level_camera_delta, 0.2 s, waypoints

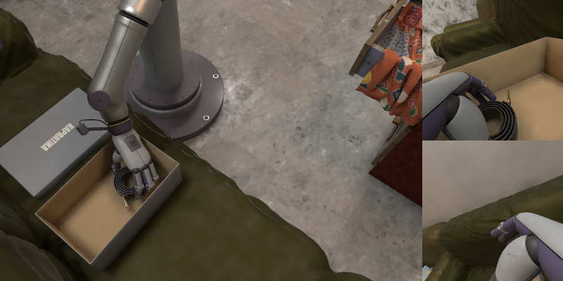R -281 354 424, 72 45 -53, -63 10 -77, 106, tips 16 -12 136, 28 115 137, 5 116 138, -18 116 134. L -216 866 350, -21 92 -33, -76 6 65, 82, tips 15 -1 137, 27 -99 138, 6 -100 138, -16 -95 134. Camera 907, 1 87 49, 100 -1 0

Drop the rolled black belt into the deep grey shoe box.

L500496500500500500502t500501500i500498500m500498500r500498500
